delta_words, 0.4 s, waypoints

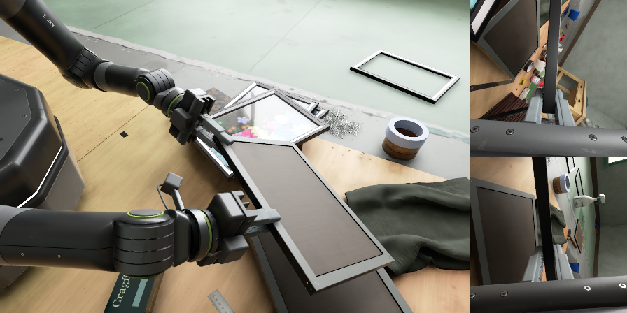R 51 428 282, 77 45 44, 43 -89 15, 15. L -24 422 460, 73 26 -63, 44 -88 15, 15. Camera 647, 0 70 71, 100 0 0

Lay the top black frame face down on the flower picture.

R left 34 up 20 away 61 tipaway 12 ccw 20 tipright 1 close 2 L left 55 up 22 away 148 tipaway 1 cw 4 tipright 4 close 15
